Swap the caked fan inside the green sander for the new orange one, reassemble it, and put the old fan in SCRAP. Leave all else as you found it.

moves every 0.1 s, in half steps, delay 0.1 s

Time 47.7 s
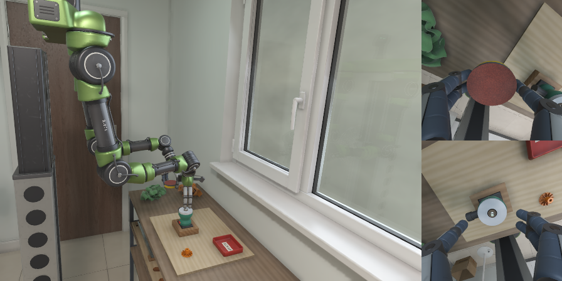C513 R480648560500600500517500401084t500449645i512550647m488550647e416588488 L454647610500600500577500436067t500543645i512459647m488459646e363589582

R499552498
R499550498
R499542498
hold
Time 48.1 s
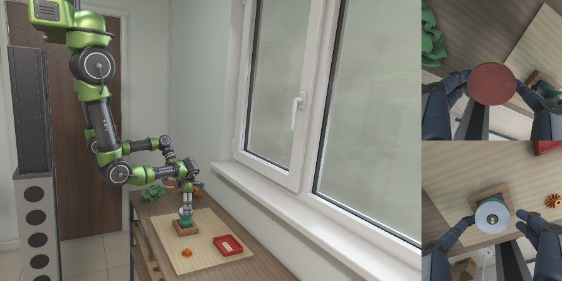C513 R480656560500600499517499401084t500449645i512550647m488550647e416588489 L454647610500600500577500436067t500543645i512459647m488459646e363589582

hold
hold
hold
hold
R499500498t500505500i500495500m500495500
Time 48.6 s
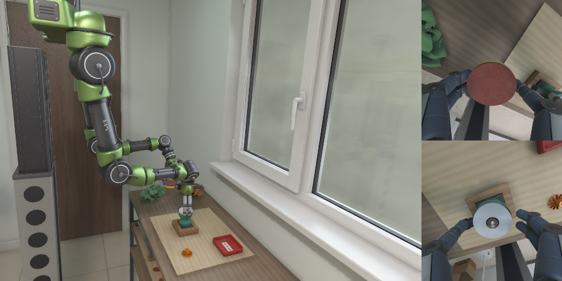C513 R480659560500600500517500401084t500449645i512550647m488550647e416588489 L454647610500600500577500436067t500543645i512459647m488459646e363589582

hold
Rt500505500
Rt500505500i500495500m500495500
Rt500505500i500495500m500495500
Rt500505500i500495500m500495500
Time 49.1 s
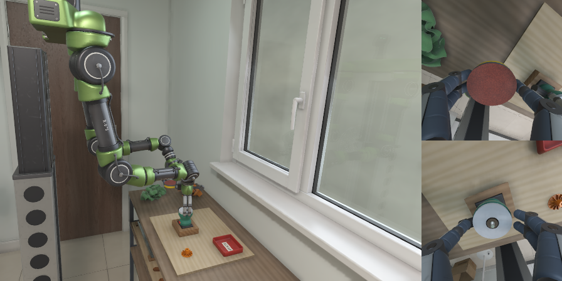C513 R480659560500600500517500401075t500453645i512546647m488546647e416588489 L454647610500600500577500436067t500543645i512459647m488459646e363589582

Rt500505500i500495500m500495500
Rt500505500i500495500m500495500
Rt500505500i500495500m500495500
Rt500501500i500499500m500499500
Rt500505500i500497500m500497500
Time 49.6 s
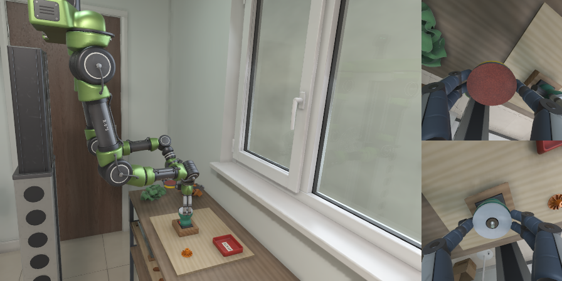C513 R480659560500600500517500401062t500461646i512539647m488540647e416588489 L454647610500600500577500436067t500543645i512459647m488459646e363589582

Rt500509499i500494499m500494499
Rt500512498i500491499m500491499
hold
R497494500t500512498i500490499m500490499
R497488500
R497476500
R499464498
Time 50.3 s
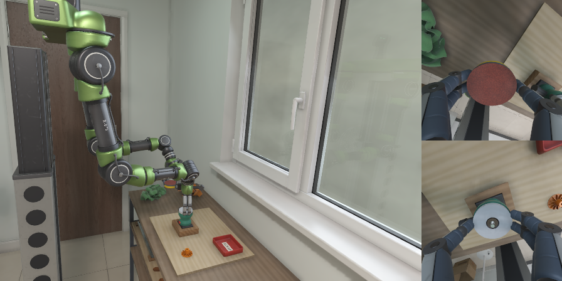C513 R480659560500600500517500401060t500462645i512539647m488539647e416588489 L454647610500600500577500436067t500543645i512459647m488459646e363589582

R506454491500508500500
R517446477500522500500
R534452452500536500500
R554464426500544500500
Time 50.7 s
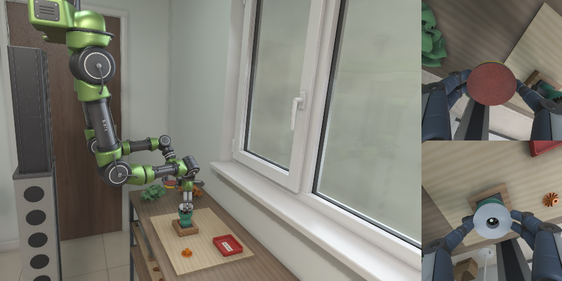C513 R481652559500600500513500401060t500462645i512539647m488539647e415588488 L454647610500600500577500436067t500543645i512459647m488459646e363589582

R567488406500548500500
R575512397500548500500
R569546405500548500500
R554582426499548498500
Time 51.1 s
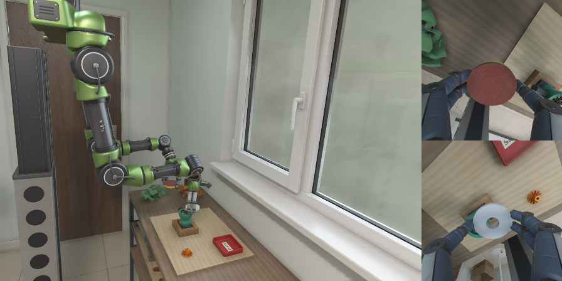C513 R490649547500600500489500401060t500462645i512539647m488539647e414589485 L454647610500600500577500436067t500543645i512459647m488459646e363589582

R535608451499548498500
R518624471499548498500
R508622487499548498500
R502612493500548497500
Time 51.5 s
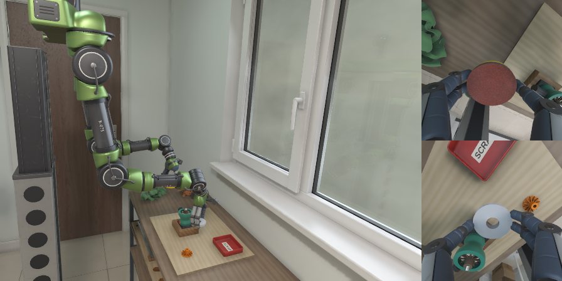C513 R498664537499600500463500407060t500462645i512539647m488539647e415588484 L454647610500600500577500436067t500543645i512459647m488459646e363589582

R499592498500540497500
R496570498
R497546500
hold
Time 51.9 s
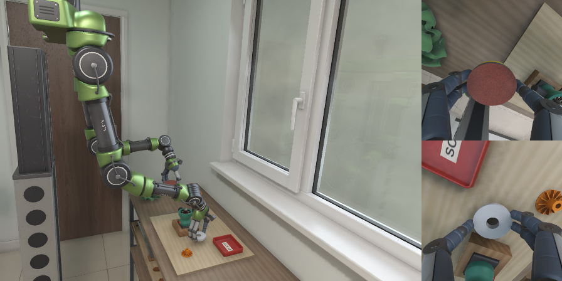C513 R498680536499600500444500417060t500462645i512539647m488539647e418588486 L454647610500600500577500436067t500543645i512459647m488459646e363589582

hold
hold
hold
hold
Rt500506500i500495500m500495500
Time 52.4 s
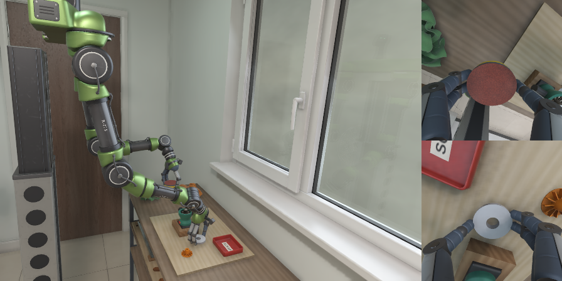C513 R498683536500600500442500418060t500462645i512539647m488539647e419588487 L454647610500600500577500436067t500543645i512459647m488459646e363589582

R499500498500498500500t500501500i500500501m500500501
Rt500498500i500502500m500502500
R499498498500498500500t500497500i500503500m500503500
R499484498t500496500i500504500m500504500
R497468500t500493500i500506500m500506500
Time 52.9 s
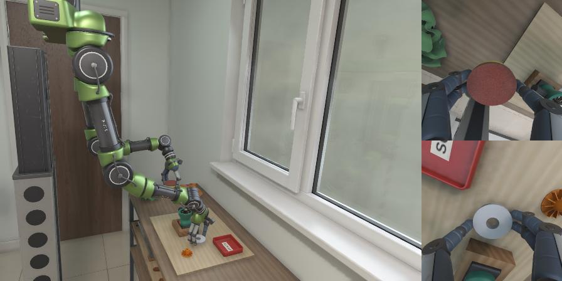C513 R498683536500600500443500418065t500459645i512541647m488542647e419588487 L454647610500600500577500436067t500543645i512459647m488459646e363589582

R497446500t500495500i500504500m500504500
R497428500500498500500
R498408501500486500500
R496396501500472500500
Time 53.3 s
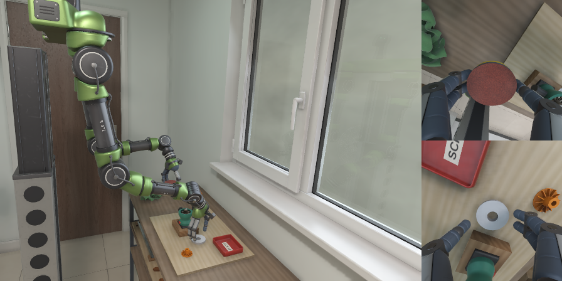C513 R498674536500600500444500417075t500454645i512546647m488546647e416588485 L454647610500600500577500436067t500543645i512459647m488459646e363589582

R493386508500460500500
R485386517500456500500
R471396535500454500500
R456414554500452500500
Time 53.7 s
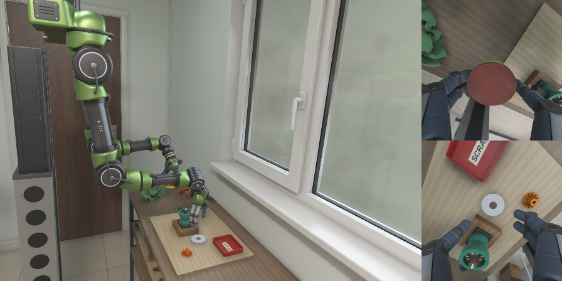C513 R497659537500600500458500409075t500454645i512546647m488546647e413589483 L454647610500600500577500436067t500543645i512459647m488459646e363589582

R443442571500452500500
R435468580500452500500
R435488580501452502500
R440496573501452502500
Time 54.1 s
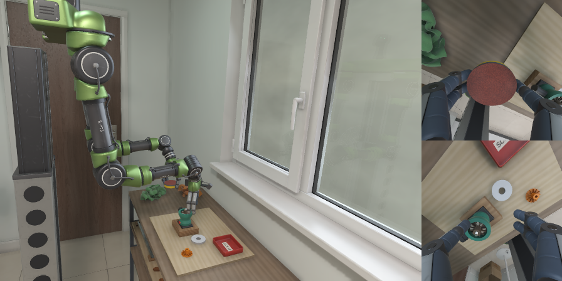C513 R488648549501600500486500401075t500454645i512546647m488546647e413589484 L454647610500600500577500436067t500543645i512459647m488459646e363589582

R450500560501454502500
R459500549501456502500
R473500531500468500500
hold
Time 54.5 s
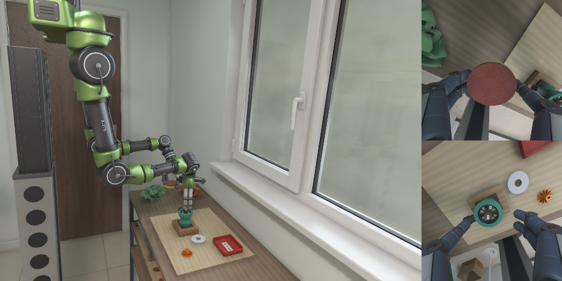C513 R481648558500600500509500400075t500454645i512546647m488546647e414588487 L454647610500600500577500436067t500543645i512459647m488459646e363589582

hold
hold
hold
R500504500t500504500i500496500m500496500
R500508500t500512500i500489500m500489500
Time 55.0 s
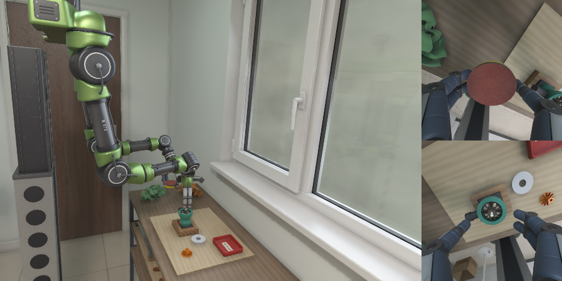C513 R480649560500600500517500401075t500454645i512546647m488546647e415588488 L454647610500600500577500436067t500543645i512459647m488459646e363589582

R498512501t500512500i500488500m500489500
R498514501t500512500i500488500m500488500
R497516502t500512500i500488500m500488500
R498518501t500511500i500488500m500488500
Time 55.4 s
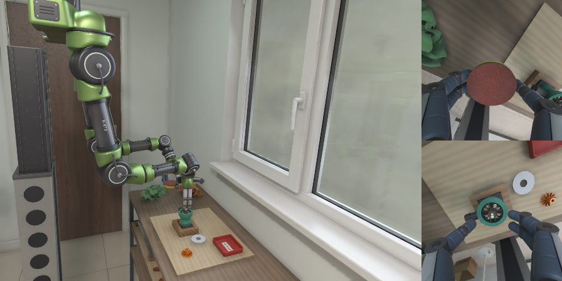C513 R480650560500600500517500401053t500465645i512535647m488535647e415588488 L454647610500600500577500436067t500543645i512459647m488459646e363589582

R498520501t500503499i500497499m500498499
R498522501t500506499i500494499m500495499
R498520501t500501500i500498500m500498500
R497520500t500505499i500495499m500494499
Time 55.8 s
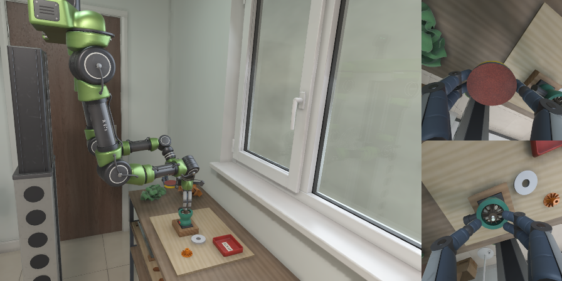C513 R480653560500600500516500401036t500474645i512526646m488527646e416588489 L454647610500600500577500436067t500543645i512459647m488459646e363589582

R499516498t500501500i500498500m500498500
R499516498t500502500i500498500m500498500
R499514498t500506499i500496499m500496499
R499512498t500501500i500499500m500499500
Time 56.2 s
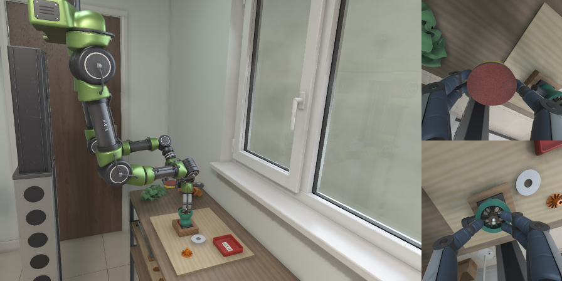C513 R480657560500600500516500401029t500477645i512522646m488523646e416588489 L454647610500600500577500436067t500543645i512459647m488459646e363589582

R499510498t500498501i500501501
R499508498i500502501
R499506498
hold
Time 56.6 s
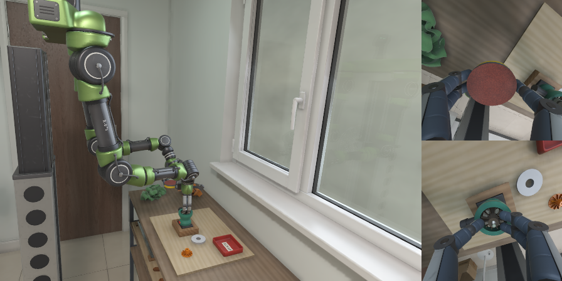C513 R480658560500600500517500401027t500478645i512522647m488522646e416588489 L454647610500600500577500436067t500543645i512459647m488459646e363589582

hold
Rt500498501
Rt500497501
hold
Rt500502501i500495500m500497501
Rt500504501m500496501
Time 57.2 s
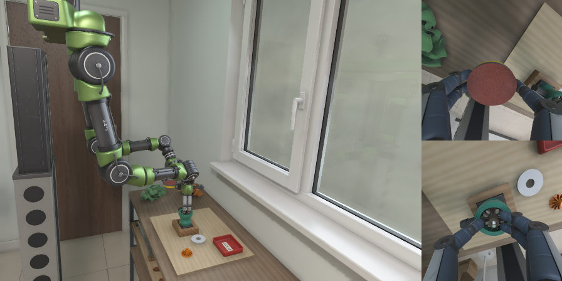C513 R480659561500600500517500401027t500478645i512522647m488522646e416588489 L454647610500600500577500436067t500543645i512459647m488459646e363589582

Ri500495500
R498504497t500505500i500495500m500494500
Rt500506500i500495500m500494500
Rt500506500i500495500m500497500
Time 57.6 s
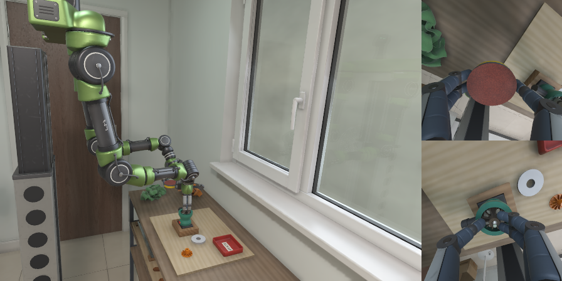C513 R480658561500600501517501401020t500481646i512517647m488518647e416588489 L454647610500600500577500436067t500543645i512459647m488459646e363589582

Rt500506500i500494500m500500499
Rt500506500i500494500
Rt500502499i500499499m500497499
Rt500505498i500496498m500494499
